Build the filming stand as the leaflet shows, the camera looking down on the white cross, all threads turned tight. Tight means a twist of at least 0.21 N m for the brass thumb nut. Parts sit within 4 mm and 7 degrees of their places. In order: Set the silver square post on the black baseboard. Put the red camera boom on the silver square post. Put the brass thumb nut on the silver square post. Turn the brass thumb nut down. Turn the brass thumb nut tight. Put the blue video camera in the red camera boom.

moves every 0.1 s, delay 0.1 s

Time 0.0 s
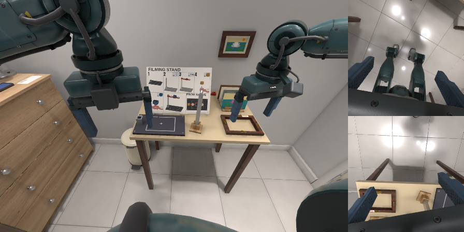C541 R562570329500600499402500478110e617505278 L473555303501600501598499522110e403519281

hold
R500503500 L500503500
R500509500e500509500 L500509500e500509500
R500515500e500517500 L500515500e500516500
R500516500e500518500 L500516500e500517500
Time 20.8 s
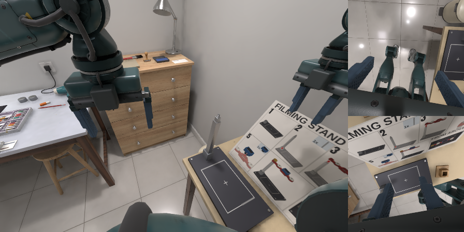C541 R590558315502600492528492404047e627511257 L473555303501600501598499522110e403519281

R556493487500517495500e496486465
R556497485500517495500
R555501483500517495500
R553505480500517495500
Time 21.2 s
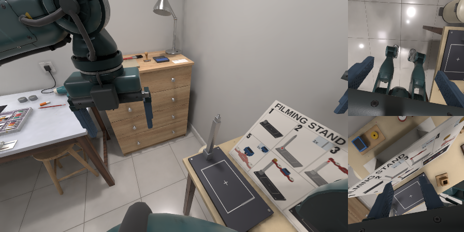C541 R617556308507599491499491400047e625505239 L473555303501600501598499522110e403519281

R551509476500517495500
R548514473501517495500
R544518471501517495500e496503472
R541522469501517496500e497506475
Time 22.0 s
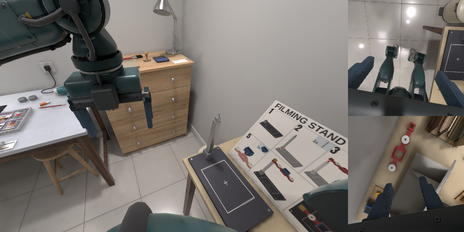C541 R654574282513599489449497414047e621506218 L473555303501600501598499522110e403519281

R530533469502515497500
R528535469502516497500e500509490
R526537471502516497500
R523540472502515497500
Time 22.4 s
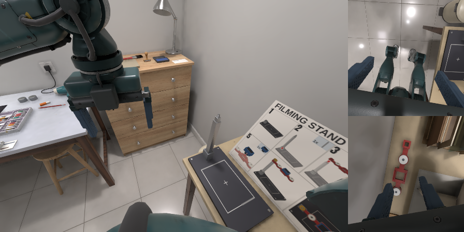C541 R666590268515598489430502428047e621510214 L473555303501600501598499522110e403519281

R521542474502515497500
R519544477502515497500
R516546480502515498500
R512544485502514498500
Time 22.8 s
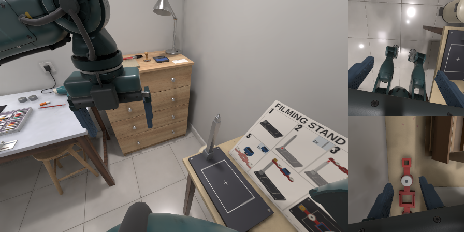C541 R674607258516598489417507444047e623514214 L473555303501600501598499522110e403519281

R508540490502512498500
R504532494501508499500
R501522498500506499500
R500511499500503499500
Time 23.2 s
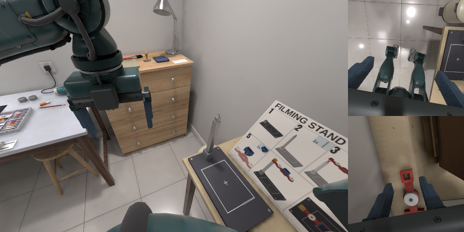C541 R677623254516598488410510458047e627521219 L473555303501600501598499522110e403519281

hold
hold
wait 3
R500500501
hold
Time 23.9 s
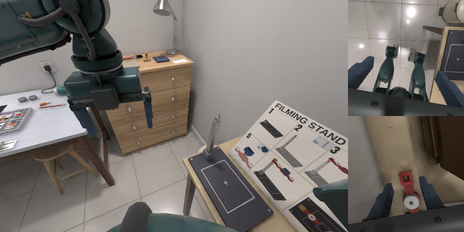C541 R677625254517598488409510459047e628522220 L473555303501600501598499522110e403519281

hold
hold
R502510500
R505520500e506514508
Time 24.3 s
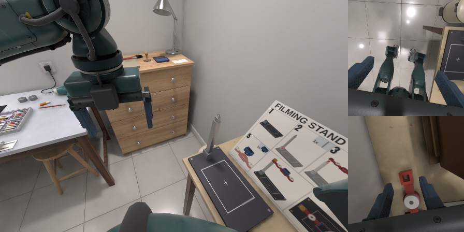C541 R677625254517598488409510459047e628522220 L473555303501600501598499522110e403519281

R504522501e506515509
R502520501e505512509
R500517500e504509508
R500513500e503508506
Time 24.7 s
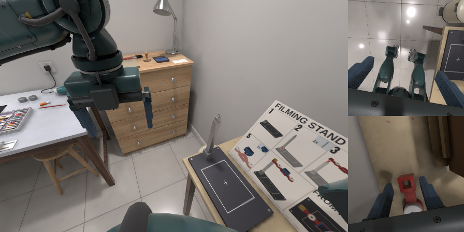C541 R678636254517598488409510459047e631529225 L473555303501600501598499522110e403519281

R500507499499500499500
R500502500
hold
R500500500500500500460
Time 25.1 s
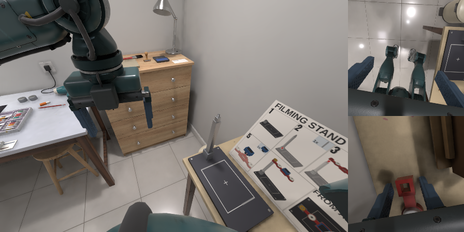C541 R678637254517598487409511459047e631529226 L473555303501600501598499522110e403519281

R500500500500500500460
R500500500500500500460
hold
hold
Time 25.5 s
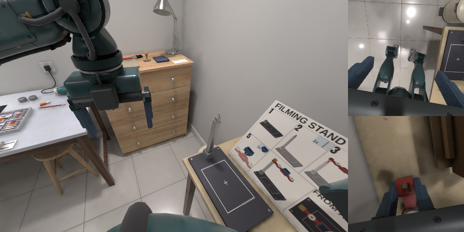C541 R678637254517598487409511459028e631529226 L473555303501600501598499522110e403519281

hold
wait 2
R499491500
R498479500
R496468503501500501500
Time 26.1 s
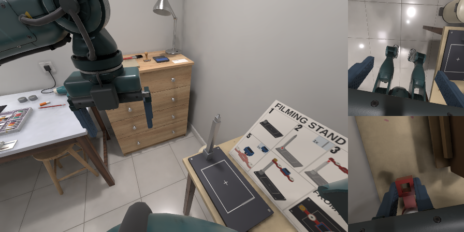C541 R678635254518598487409511459027e630528225 L473555303501600501598499522110e403519281

R494461507502500502500e491483482
R491455514503499502500e490482482
R488451520503499503500e490481487
R484450524503498503500e491484490
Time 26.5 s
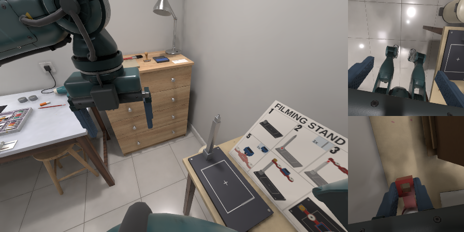C541 R674614260515598490409509459027e626518218 L473555303501600501598499522110e403519281

R482451527504498504500
R481453529504497504500
R480455531504496504500
R478457533504495504500
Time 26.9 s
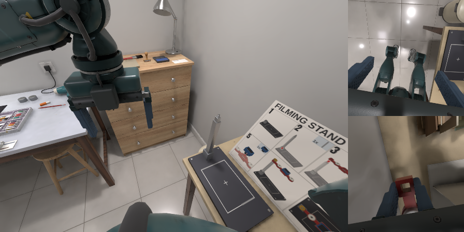C541 R666593273510599496411507454027e622511216 L473555303501600501598499522110e403519281

R477459534504494504500e500496504
R475461536504493503500e502498508
R474462537503491503500e504498512
R473464538503488503500
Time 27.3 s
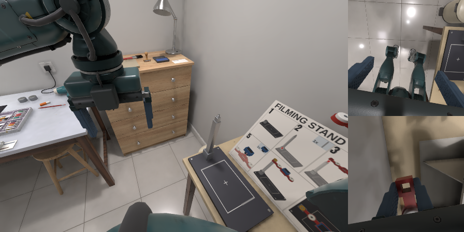C541 R655575289505600501417505445027e623509219 L473555303501600501598499522110e403519281

R472467539503486502500
R470471540501482501500
R469475540500478500500
R469481538500476499500e509508530
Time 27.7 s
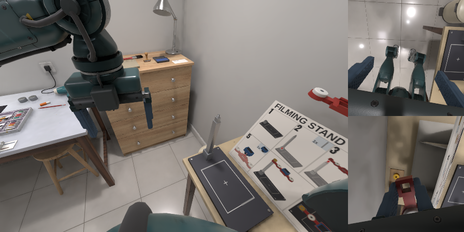C541 R643564305503600504431505427027e625509227 L473555303501600501598499522110e403519281

R469486534500475498500
R470492529499474498500
R471496526498474498500
R471498523498474498500
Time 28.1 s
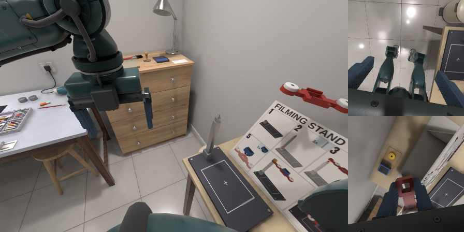C541 R628559320505600503470504405027e629513244 L473555303501600501598499522110e403519281

R471500520498474499500
R470502517498474499500e499505525
R468503515497474499500e497501523
R465503514498474499500e496500523
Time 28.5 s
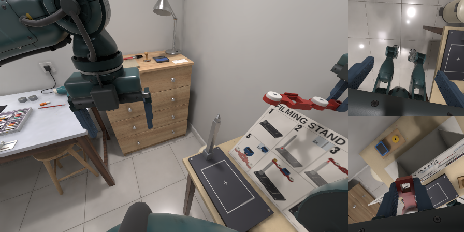C541 R615559328507600500510500400027e629516256 L473555303501600501598499522110e403519281

R463504513499474500500
R460504510499474501500
R457502509499474501500
R454501507500474502500
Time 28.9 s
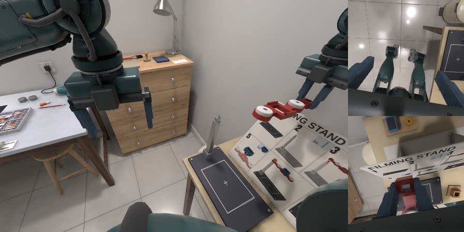C541 R600561333507600501544497410027e627514262 L473555303501600501598499522110e403519281

R451501505501474502500
R449500504502474503500
R448500502503474503500
R449500501504474503500
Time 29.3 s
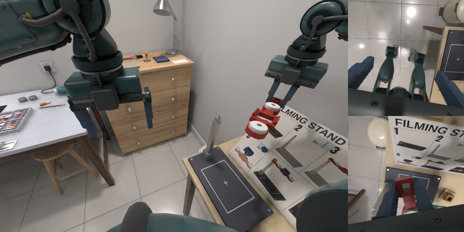C541 R579562335504600504576500435027e620505270 L473555303501600501598499522110e403519281

R451500500504474502500
R454500499504474502500
R457500499504474501500e487493514
R463501499504474501500
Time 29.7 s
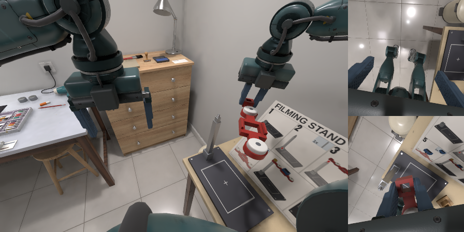C541 R558562335499599511595505470027e613499276 L473555303501600501598499522110e403519281

R469503499503474500500
R475504498503474499500
R481505498503475498500
R487505499503478498500
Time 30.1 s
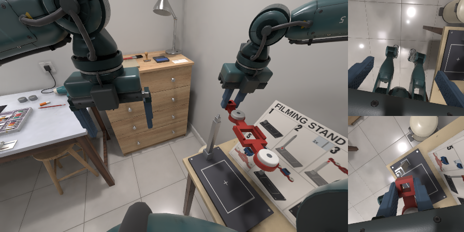C541 R545564335494599515599504510027e608497282 L473555303501600501598499522110e403519281

R493506500502481498500
R497504500501486498500
R499503500500490499500
hold
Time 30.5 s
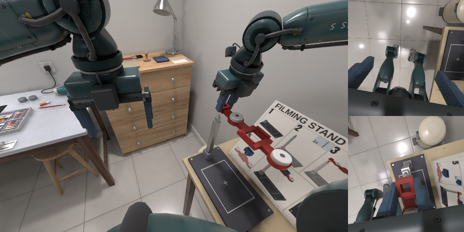C541 R542566334493598517593500538027e607498284 L473555303501600501598499522110e403519281

R500500500499499499500
hold
hold
R499507505500500500500
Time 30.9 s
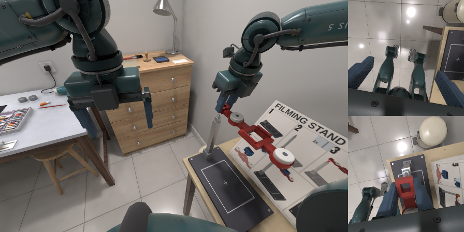C541 R542566335493599516592500539027e607497285 L473555303501600501598499522110e403519281

R497514509
R497515507
R499512502
R500510499
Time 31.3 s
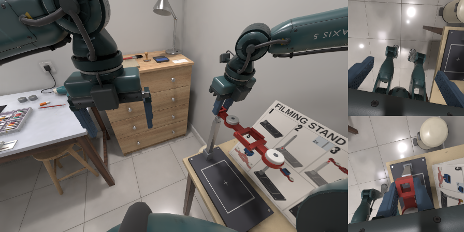C541 R541572337493598516592500539027e605498287 L473555303501600501598499522110e403519281

R500508499e503506503
R500508500e503506503
R500508500e501503502
R500508499e500501502
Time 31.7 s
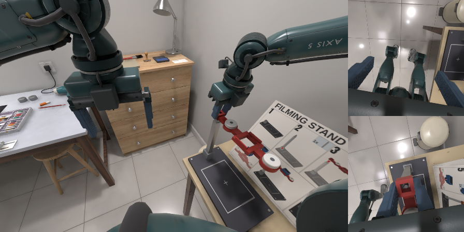C541 R541576337493598516592500539027e605500289 L473555303501600501598499522110e403519281

R500508500e500501502
R500508500e500502502
R500507500e500502502
Re500500501
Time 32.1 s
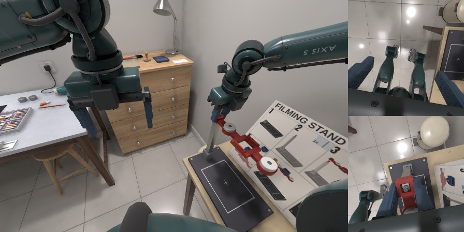C541 R541579337493598516592500539027e605501290 L473555303501600501598499522110e403519281

R500501499
hold
hold
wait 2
R500500500500500500519
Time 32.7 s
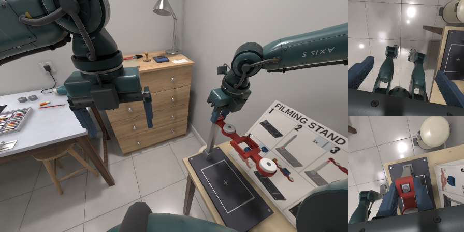C541 R541580337493598516592500539027e605501290 L473555303501600501598499522110e403519281

hold
hold
hold
hold
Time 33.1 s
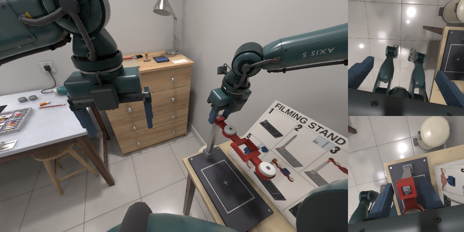C541 R541580337493598517592500539046e605501290 L473555303501600501598499522110e403519281

hold
R500494500
R501482500
R501475500500499500500
R503477501500497500500
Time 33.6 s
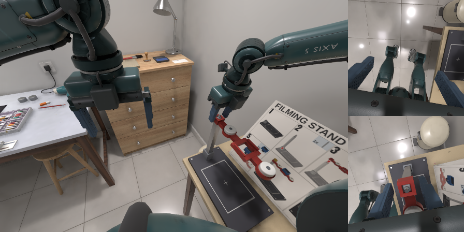C541 R541577337493598516592500539046e605500289 L473555303501600501598499522110e403519281

R511483505500496499500
R523487509500494499500
R534489513500492498500
R543490516499491498500
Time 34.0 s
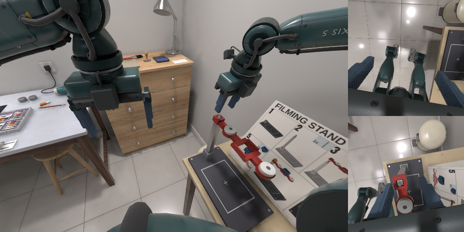C541 R546568339493598516589499545046e609501285 L473555303501600501598499522110e403519281

R549492516499491498500
R552493515499491498500e520521488
R553494513499491498500e518522489
R553495510499492497500
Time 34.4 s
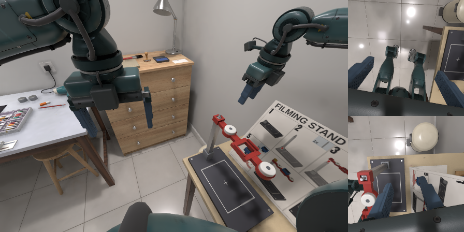C541 R567564346493599514582498557046e618509279 L473555303501600501598499522110e403519281

R553495506499492497500
R553495502499492497500
R554495496499492497500
R553496489499492498500
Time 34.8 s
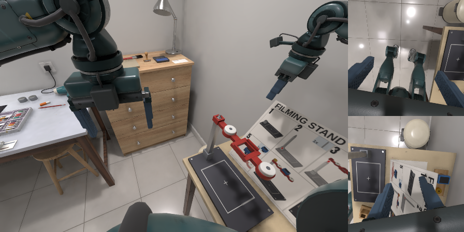C541 R593562348495599511573497568046e625519272 L473555303501600501598499522110e403519281

R552498483498492498500
R550500478498492497500
R541502478498494497500
R526504484498496498500
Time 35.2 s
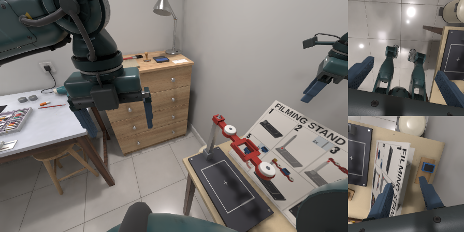C541 R615561340495600508564497576046e631535266 L473555303501600501598499522110e403519281

R516505489499497498500
R513504491499498498500
R514504491499498499500
R514505491499497499500e501511496
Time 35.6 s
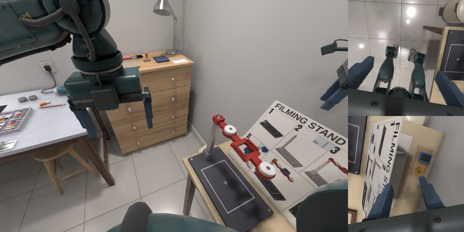C541 R623563335497600506561497579046e631543265 L473555303501600501598499522110e403519281

R516509490499496499500e502509491
R523521486498495498500e502515488
R527534487498494498500e501523485
R524544494498493499500e500521487
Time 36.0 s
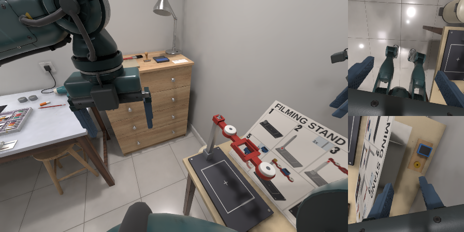C541 R632571329498600503555498583046e632551259 L473555303501600501598499522110e403519281

R518549502498493499500e500512490
R513551507499494499500e500507495
R509552509499495499500
R506553510499496499500
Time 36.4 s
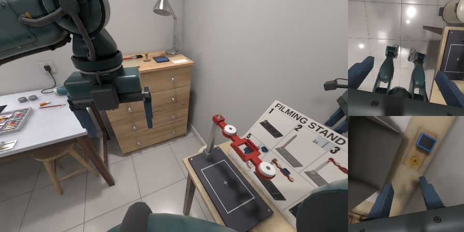C541 R639592330499600501547500588046e632554257 L473555303501600501598499522110e403519281

R504551511500496499500
R502547509500496500500
R501540507501496500500
R500531504501497500500
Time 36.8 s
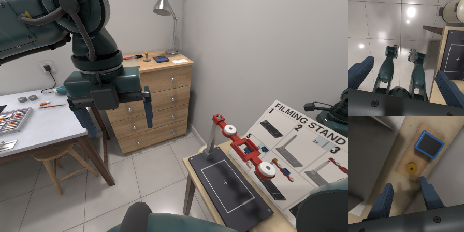C541 R641612333500600499541501591046e632551259 L473555303501600501598499522110e403519281

R499521502
R500510501
hold
hold
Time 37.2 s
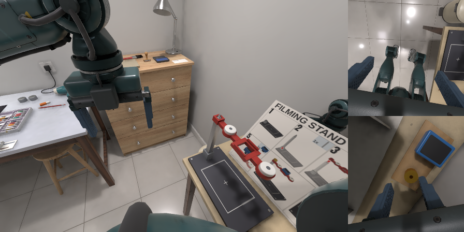C541 R641622334500600500539500592046e631548262 L473555303501600501598499522110e403519281

R503509502499499500500
R508518504
R509514504
R502507502
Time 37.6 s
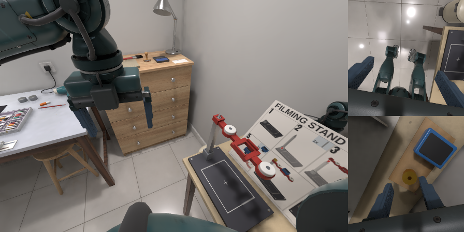C541 R643626335500600499538501592046e629536270 L473555303501600501598499522110e403519281

hold
hold
R501512501
R501525501
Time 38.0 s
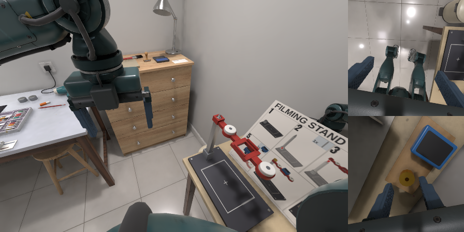C541 R644627335500600499538501592046e628534272 L473555303501600501598499522110e403519281

R501525501
R500518501
R500509500e495499509
Re498498503
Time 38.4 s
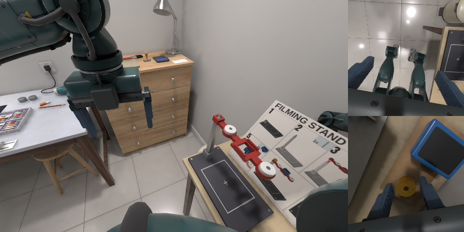C541 R644637335500600499538501592046e624535281 L473555303501600501598499522110e403519281

hold
R500500500500500500460
R500500500500499500460
R500500500500499500460
